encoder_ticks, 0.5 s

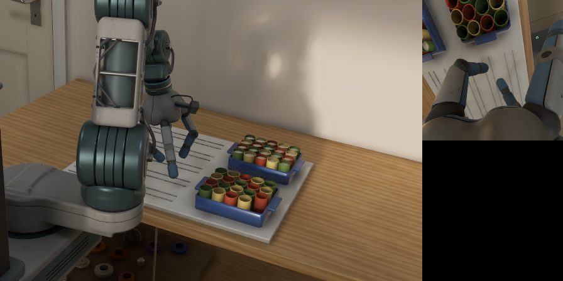R joints 83 -104 13 118 19 47 -112, 422 -124 101, 9 -21 -97, -46 86 -23, 31, tips 0 -25 158, 124 0 138, 0 25 157, -124 0 138. Torso joints 535. Base. Camera -736 -620 764, 85 29 -44, 37 -93 9
2996,862,2200,3386,2268,2580,777,31,0,-25,158,124,0,138,0,25,157,-124,0,138,535,0,0,2048

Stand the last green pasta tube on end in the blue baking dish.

2845,699,2279,3349,2434,2541,823,31,0,-25,158,124,0,138,0,25,157,-124,0,138,535,0,0,2048
